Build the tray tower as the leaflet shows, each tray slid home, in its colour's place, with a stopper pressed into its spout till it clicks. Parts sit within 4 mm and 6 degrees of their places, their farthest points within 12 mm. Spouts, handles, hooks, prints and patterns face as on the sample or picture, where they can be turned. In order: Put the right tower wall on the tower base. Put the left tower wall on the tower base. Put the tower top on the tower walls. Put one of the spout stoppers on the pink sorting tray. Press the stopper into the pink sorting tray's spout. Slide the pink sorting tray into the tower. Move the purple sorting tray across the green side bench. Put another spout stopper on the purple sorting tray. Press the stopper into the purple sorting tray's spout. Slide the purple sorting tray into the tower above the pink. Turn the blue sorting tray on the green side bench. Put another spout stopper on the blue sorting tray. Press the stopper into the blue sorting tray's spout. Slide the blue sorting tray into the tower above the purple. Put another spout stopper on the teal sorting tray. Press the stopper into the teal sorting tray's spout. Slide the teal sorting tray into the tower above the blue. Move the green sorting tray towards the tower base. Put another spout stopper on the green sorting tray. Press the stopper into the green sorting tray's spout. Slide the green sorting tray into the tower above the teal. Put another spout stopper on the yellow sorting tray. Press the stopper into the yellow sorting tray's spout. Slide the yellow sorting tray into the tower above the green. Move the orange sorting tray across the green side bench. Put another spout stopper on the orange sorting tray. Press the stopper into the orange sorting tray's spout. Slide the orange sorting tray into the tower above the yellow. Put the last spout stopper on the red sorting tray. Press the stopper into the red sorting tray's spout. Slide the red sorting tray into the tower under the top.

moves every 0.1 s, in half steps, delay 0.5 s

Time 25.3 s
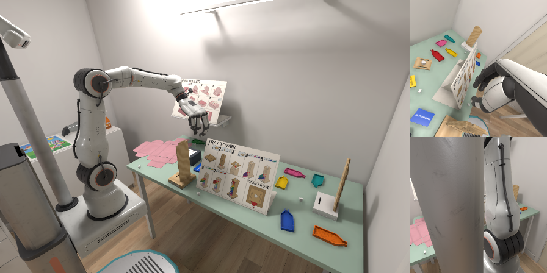C525 R487609494501600497580498440025t521543676i534590678m509590677r486558593l470555585e399527427

B512449501
B513445501
B514441500
B515437500
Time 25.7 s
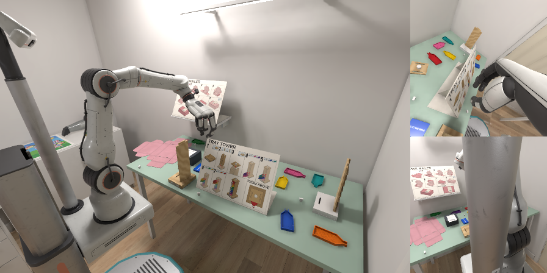C525 R499609487501600497580498440025t521543676i534590678m509590677r486558593l470555585e412527420

B516434500
B516432500
B516432500
B516431500
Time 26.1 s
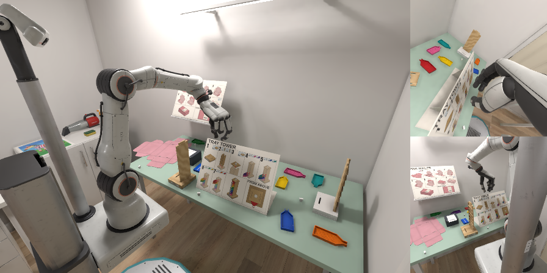C525 R520609476501600497580498440025t521543676i534590678m509590677r486558593l470555585e434527409

B516432500
B516432501
B516435501
B515437500
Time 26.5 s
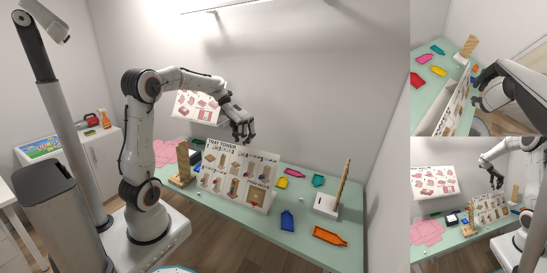C525 R547609462500600497580498440025t521543676i534590678m509590677r486558593l470555585e461527395

B514440500
B513445500
B512448500
B511454500
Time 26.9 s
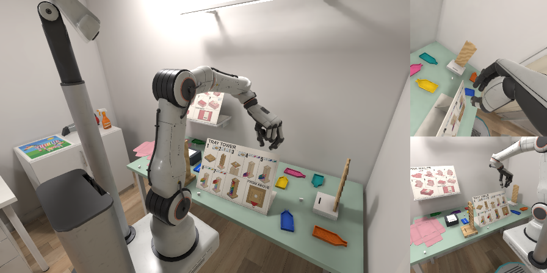C525 R571609450500600497580498440025t521543676i534590678m509590677r486558593l470555585e482527384

B510460500
B508465500
B506471500
B505479500
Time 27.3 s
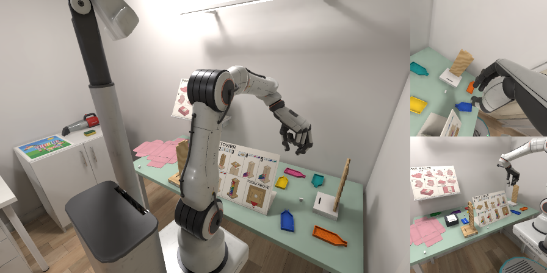C525 R595609437500600498580498440025t521543676i534590678m509590677r486558593l470555585e506527371

B504486500
B502494500
hold
hold
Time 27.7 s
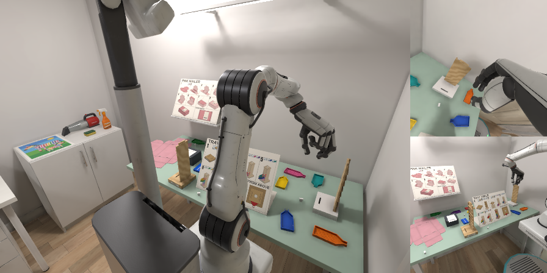C525 R613609428500600497580498440025t521543676i534590678m509590677r486558593l470555585e525527361

hold
hold
R504498498
R514500500
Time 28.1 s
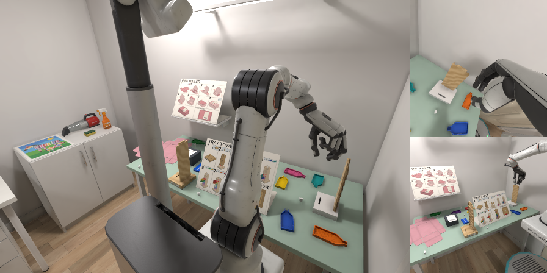C525 R618609425500600498580498440025t521543676i534590678m509590677r486558593l470555585e529527359

R532500501
R553500502502498501500
R569498503
R582498504503498499500
